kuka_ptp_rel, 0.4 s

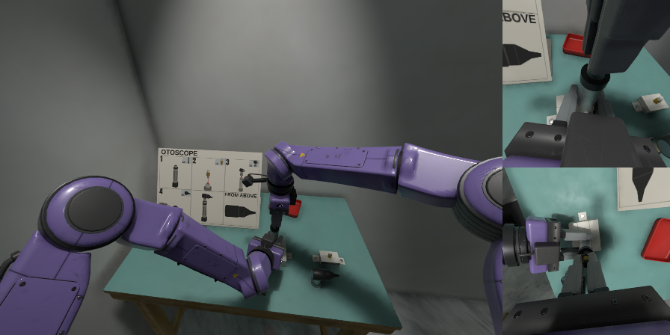R joints 129 18 51 86 106 86 -62, 537 -86 171, 1 0 -100, 100 -9 0, 11. L joints 120 -2 44 108 -142 -60 149, 542 -87 78, 81 -38 -46, -42 -91 0, 30. Torso joints 679. Camera 139 -2 616, 84 -2 -54, -2 -100 0

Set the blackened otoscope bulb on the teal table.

R: PTP_REL {A1 1.64, A2 -0.06, A3 0.50, A4 -0.97, A5 0.31, A6 2.69, A7 -1.76}
R: GRIP(0.0)
L: GRIP(20.0)
